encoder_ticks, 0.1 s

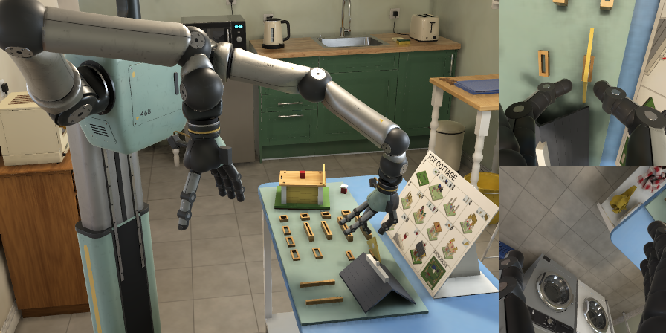R joints 139 40 -130 111 -73 31 63, 496 -254 1242, 0 0 -100, 0 100 0, 126, tips 0 -75 145, 23 74 147, 0 74 147, -23 74 147. L joints 79 30 -116 42 -72 17 -33, 584 407 898, -18 4 -98, 73 67 -11, 22, tips 0 21 145, 23 -101 131, 0 -19 147, -23 -98 133. Torso joints 885. Base. Camera 1114 -978 1722, -54 75 -39, 82 57 -3
3626,2506,573,3311,1218,2402,2762,126,0,-75,145,23,74,147,0,74,147,-23,74,147,2946,2388,725,2521,1231,2239,1673,22,0,21,145,23,-101,131,0,-19,147,-23,-98,133,885,0,0,2048

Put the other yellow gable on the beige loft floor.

3626,2506,573,3311,1218,2402,2762,126,0,-75,145,23,74,147,0,74,147,-23,74,147,2916,2356,711,2461,1251,2261,1658,12,0,16,145,23,-103,128,0,-14,147,-23,-102,129,885,0,0,2048
